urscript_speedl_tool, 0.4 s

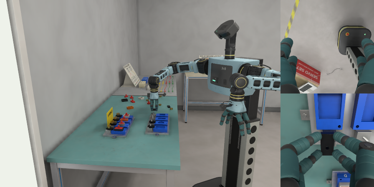R 96 540 1612, 1 100 0, -14 0 -99, 18, tips 19 -17 130, 19 17 130, -19 17 130, -19 -17 130. L 433 422 955, 0 100 0, -37 0 93, 112, tips 19 66 131, 19 -66 131, -19 -66 131, -19 66 131. Base. Camera 621, -1 25 97, 100 3 0

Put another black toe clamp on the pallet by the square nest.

speedl(in_tool([0.001, 0.001, 0.001, 0.00, 0.00, 0.00]), a=5) # right
rq_move(247) # right
set_thumb([0.000, 0.000, 0.000]) # right
set_index([0.000, 0.000, 0.000]) # right
set_middle([0.000, 0.000, 0.000]) # right
set_ring([0.000, 0.000, 0.000]) # right
speedl(in_tool([-0.001, 0.000, 0.000, 0.00, 0.00, 0.00]), a=5) # left
rq_move(0) # left
set_thumb([0.000, 0.000, 0.000]) # left
set_index([0.000, 0.000, 0.000]) # left
set_middle([0.000, 0.000, 0.000]) # left
set_ring([0.000, 0.000, 0.000]) # left
set_base([0.000, 0.000, 0.000])
